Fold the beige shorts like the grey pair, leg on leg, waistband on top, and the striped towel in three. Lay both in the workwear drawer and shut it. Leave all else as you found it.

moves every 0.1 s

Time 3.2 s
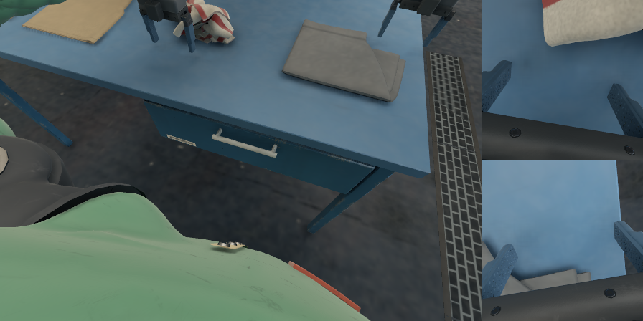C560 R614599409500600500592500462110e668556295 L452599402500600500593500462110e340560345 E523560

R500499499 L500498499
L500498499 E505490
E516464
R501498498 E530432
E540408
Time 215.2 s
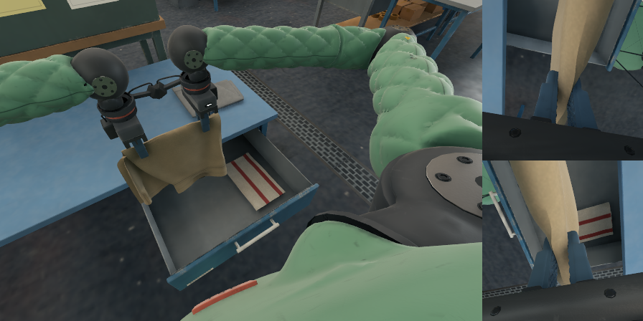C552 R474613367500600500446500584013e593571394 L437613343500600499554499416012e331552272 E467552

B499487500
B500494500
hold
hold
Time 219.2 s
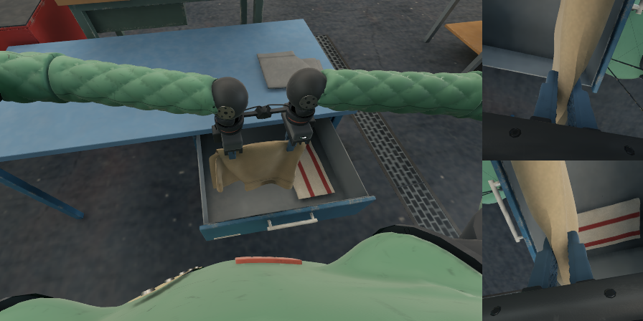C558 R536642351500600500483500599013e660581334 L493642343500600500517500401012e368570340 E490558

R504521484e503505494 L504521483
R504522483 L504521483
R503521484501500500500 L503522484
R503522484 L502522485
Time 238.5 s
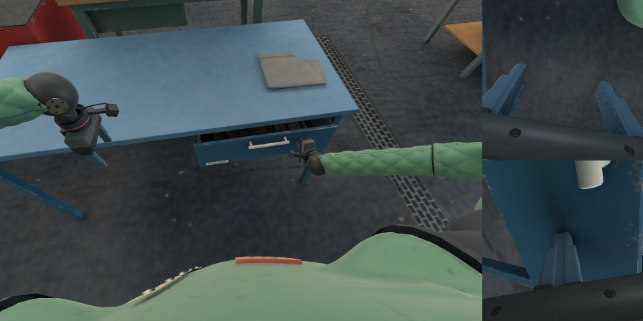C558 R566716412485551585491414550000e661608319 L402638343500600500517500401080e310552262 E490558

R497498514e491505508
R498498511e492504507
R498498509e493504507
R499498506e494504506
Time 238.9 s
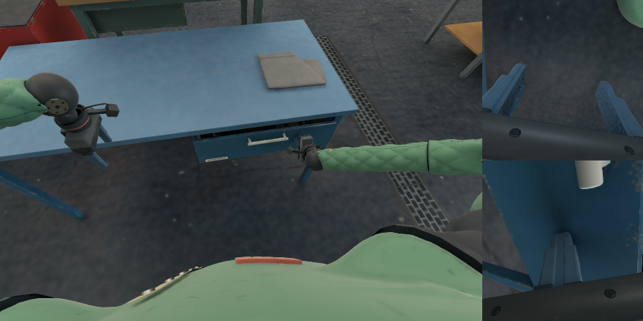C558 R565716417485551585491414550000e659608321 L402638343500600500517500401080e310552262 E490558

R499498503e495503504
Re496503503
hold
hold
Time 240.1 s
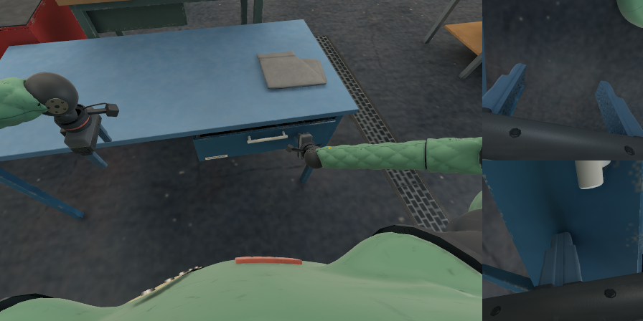C558 R565716419485551585491414550000e658609322 L402638343500600500517500401080e310552262 E490558

R499498505
R499498504
R499498504
R499498504
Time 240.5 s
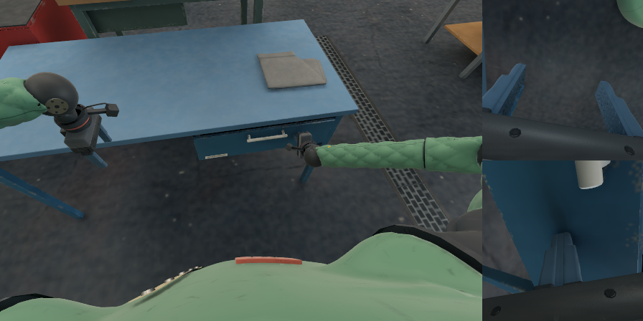C558 R565716421485551585491414550000e657609323 L402638342500600500517500401080e310552262 E490558

R499498504
R499498503
R499498503
R499499502
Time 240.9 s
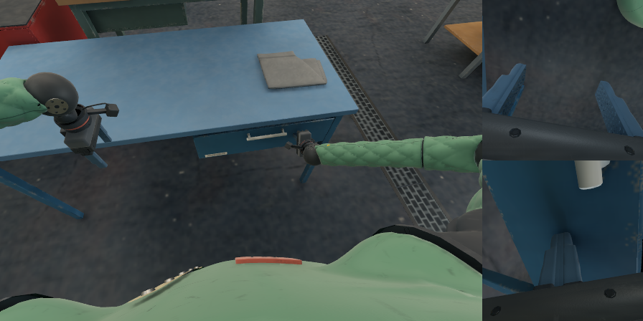C558 R564716423485550585491414549000e657609323 L402638342500600500517500401080e310552261 E490558

R500499502
R500499503
R500499504
R500499500
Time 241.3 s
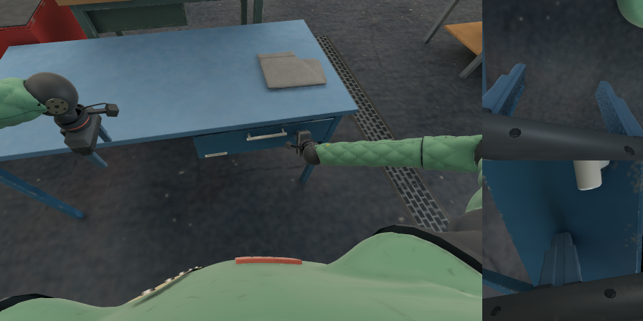C558 R564716423485550585491414550000e656609324 L402638343500600500517500401080e310552262 E490558

R501499500
hold
hold
hold
hold
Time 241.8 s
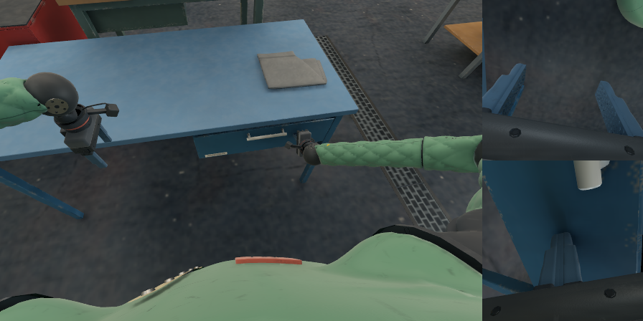C558 R564716423485550585491414549000e657609323 L402638342500600500517500401080e310552262 E490558

R503498490500501500510
R505495479499501500515
R507491467497501500500
R507484462495500499515
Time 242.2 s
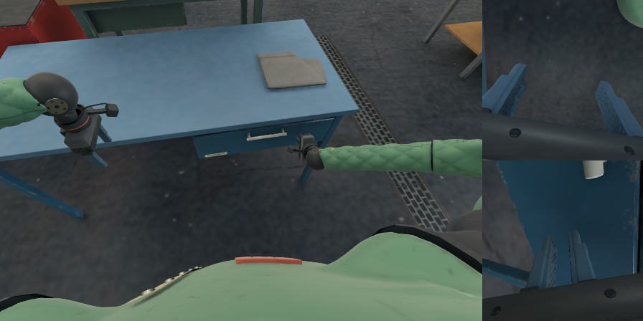C558 R566713413486553584491415552026e660607319 L402638342500600500517500401080e310552261 E490558

R508478461492500499500e519475491
R508473464489500498515e519469494
R509467466488500498500e520466492
R508464468488500498511e519466491
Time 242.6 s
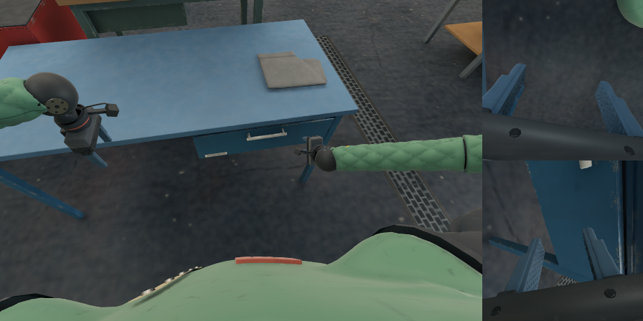C558 R570702398487565575489424564055e670595315 L402638343500600500517500401080e310552262 E490558

R508463472487500498500
R507462475486500498510
R507460476486500498500
R506459477485500498509
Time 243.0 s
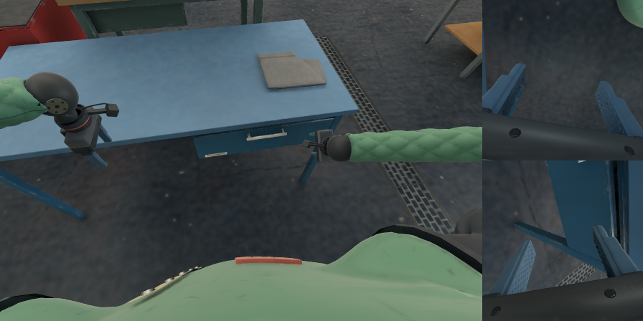C558 R573686388490579561487438578074e677581310 L402638343500600500517500401080e309552262 E490558

R506458479485500498500
R505457482485500497505
R504464486488500498500
R503472491491500499500
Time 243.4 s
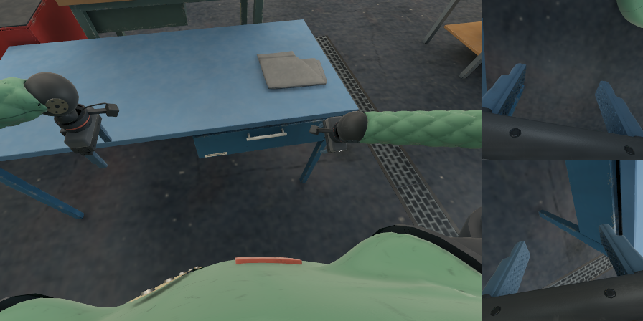C558 R575670381493589545485454588080e682570305 L402638343500600500517500401080e310552262 E490558

R502485496495500499500
hold
R500499499
hold
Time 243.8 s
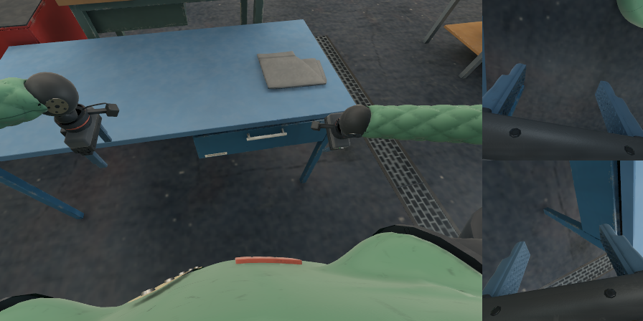C558 R575668381493590542485457589080e682568304 L402638343500600500517500401080e309552262 E490558

hold
hold
hold
hold
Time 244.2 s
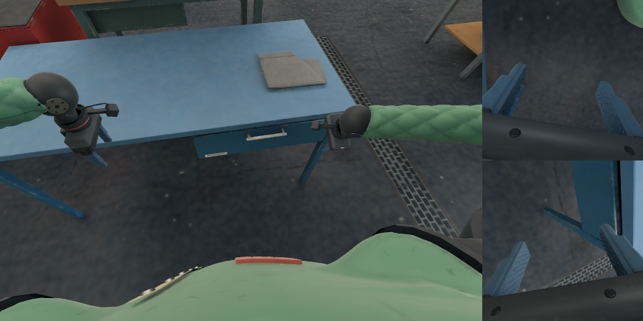C558 R575668381493590542485457589080e682568304 L402638343500600500517500401080e309552262 E490558

hold
hold
hold
hold
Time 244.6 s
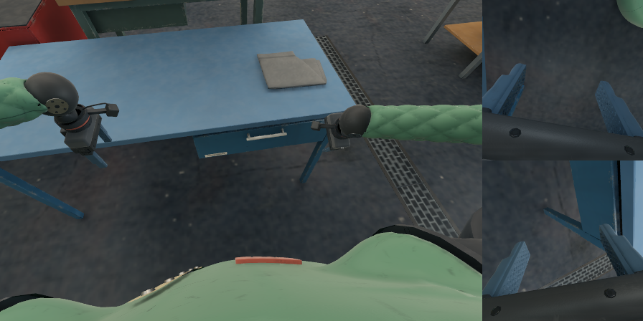C558 R575668381493590542485457589080e682568304 L402638343500600500517500401080e309552262 E490558

done
